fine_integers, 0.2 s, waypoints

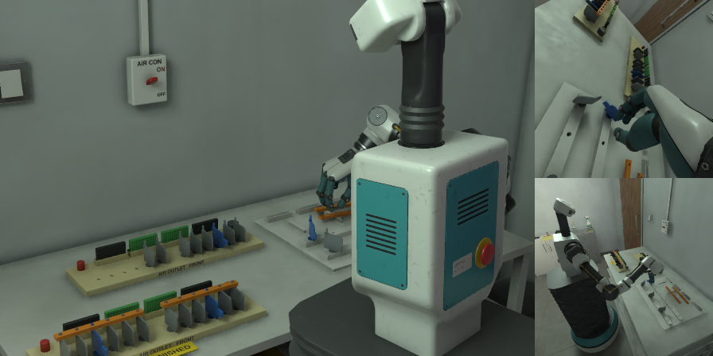R 500 -398 110, 16 0 -99, 38 92 6, 12, tips 15 33 124, 24 61 125, 7 60 125, -10 41 66, -21 39 59. Base. Camera -598 944 822, 66 -67 -35, -70 -71 2
49982,-39830,11019,5871,29200,416,1198,1480,3343,12380,2405,6053,12533,653,6028,12506,-983,4066,6577,-2101,3873,5925,0,0,0

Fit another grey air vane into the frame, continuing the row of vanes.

47509,-45154,10949,6233,29289,422,1206,1479,3406,12382,2436,6069,12528,653,6033,12503,-987,4070,6535,-2075,3861,5920,-2,-4,0
